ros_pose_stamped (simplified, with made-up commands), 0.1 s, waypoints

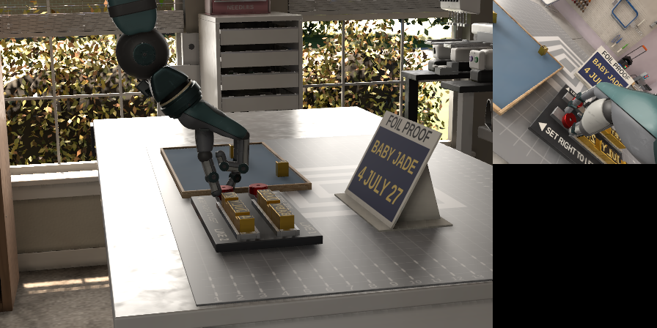R 80 -549 46, 0 0 -100, 1 -100 0, 2, tips 2 35 125, 29 60 126, 7 43 70. Base. Camera -1122 -360 348, 96 -18 -22, -19 -98 -2
pose: {position: {x: 0.0795, y: -0.5487, z: 0.0459}, orientation: {x: 1.000, y: 0.004, z: 0.000, w: 0.001}}
gripper: {position: 0.0017}
thumb: {thumb_x: 0.0020, thumb_y: 0.0351, thumb_z: 0.1246}
index: {index_x: 0.0286, index_y: 0.0602, index_z: 0.1256}
middle: {middle_x: 0.0066, middle_y: 0.0434, middle_z: 0.0699}
base: {forward: 0.0000, left: 0.0000, turn_left: 0.000}

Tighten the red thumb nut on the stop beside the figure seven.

pose: {position: {x: 0.0793, y: -0.5488, z: 0.0465}, orientation: {x: 1.000, y: 0.000, z: -0.003, w: 0.001}}
gripper: {position: 0.0000}
thumb: {thumb_x: 0.0175, thumb_y: 0.0440, thumb_z: 0.1208}
index: {index_x: 0.0196, index_y: 0.0515, index_z: 0.1212}
middle: {middle_x: 0.0066, middle_y: 0.0434, middle_z: 0.0690}
base: {forward: -0.0008, left: 0.0000, turn_left: 0.000}
